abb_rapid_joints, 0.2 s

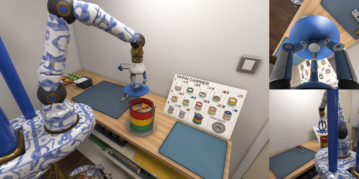R joints 11 14 -2 106 1 60 -41, 465 -90 275, 0 1 -100, 89 46 0, 26, tips 0 -21 146, 18 11 146, -18 10 146. Torso joints 579. Base. Camera 23 -621 648, 54 68 -50, 78 -63 0
MoveAbsJ [10.7,14.2,-2.5,105.8,1.2,60.3,-41.1], vmax, fine, tool0;
g_MoveTo 25.7;
Set_thumb [0.0,-20.7,146.1];
Set_index [18.5,10.7,146.2];
Set_middle [-17.7,10.2,146.0];
Set_torso [579.2];
Set_base [0.0,0.0,0.0];

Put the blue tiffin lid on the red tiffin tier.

MoveAbsJ [12.5,16.8,-4.7,104.5,1.6,58.7,-37.8], vmax, fine, tool0;
g_MoveTo 10.7;
Set_thumb [0.0,-4.9,139.2];
Set_index [-1.3,-1.3,135.4];
Set_middle [1.2,-0.7,135.2];
